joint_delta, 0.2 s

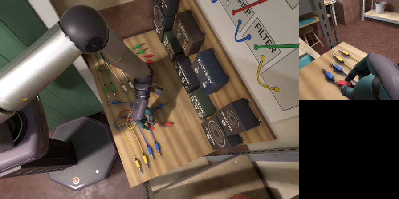R joints -11 72 -4 85 136 -65 31, 490 -114 73, 28 -58 -76, -90 -44 0, 0, tips 17 36 124, 16 59 126, 6 45 62, -10 43 56, -22 42 51. Torso joints 840. Base. Camera 404 -233 892, 15 27 -95, 92 -38 4

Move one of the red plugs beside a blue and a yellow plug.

R537514517466573449525499t501509497i501490496m500500500r500499500l501499501 B500500500
